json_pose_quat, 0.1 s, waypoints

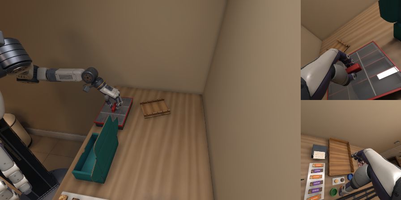R 510 85 458, 0 0 -100, 100 0 0, 96, tips 15 -12 123, 21 106 124, 4 106 125, -13 107 122, -28 104 102. L 162 529 60, 12 -5 -99, -83 -56 -7, 13, tips 15 -33 124, 24 -60 125, 6 -61 125, -10 -43 55, -22 -42 50. Base. Camera 778 138 721, -50 57 -65, 75 66 0
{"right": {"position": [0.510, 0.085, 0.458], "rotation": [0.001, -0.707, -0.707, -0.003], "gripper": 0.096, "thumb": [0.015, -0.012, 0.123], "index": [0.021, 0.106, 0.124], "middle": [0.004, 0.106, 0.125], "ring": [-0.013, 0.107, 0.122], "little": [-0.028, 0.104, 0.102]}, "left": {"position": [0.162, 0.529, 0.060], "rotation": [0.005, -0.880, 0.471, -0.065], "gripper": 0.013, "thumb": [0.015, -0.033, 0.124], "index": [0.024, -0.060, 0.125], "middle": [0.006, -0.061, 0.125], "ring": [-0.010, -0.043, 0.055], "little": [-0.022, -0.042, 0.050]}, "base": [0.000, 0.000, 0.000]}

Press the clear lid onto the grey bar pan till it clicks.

{"right": {"position": [0.513, 0.090, 0.456], "rotation": [0.000, -0.707, -0.707, 0.000]}, "left": {"position": [0.162, 0.528, 0.046], "rotation": [-0.003, -0.880, 0.471, -0.065], "gripper": 0.001, "thumb": [0.017, -0.047, 0.120], "index": [0.023, -0.051, 0.123], "middle": [0.006, -0.056, 0.123]}}
